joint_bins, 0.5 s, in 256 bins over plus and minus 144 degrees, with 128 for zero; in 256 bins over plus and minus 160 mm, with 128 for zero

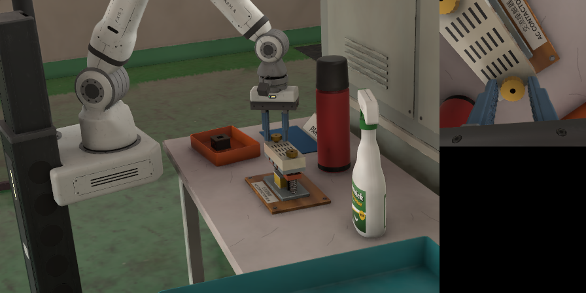R joints 45 22 117 -1 41 -93, 383 -322 928, -1 0 -100, -75 66 0, 34. Torso joints 481. Camera -471 -1783 1553, 40 84 -36, 89 -46 -8

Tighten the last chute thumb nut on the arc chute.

128 128 128 128 128 80 78 128
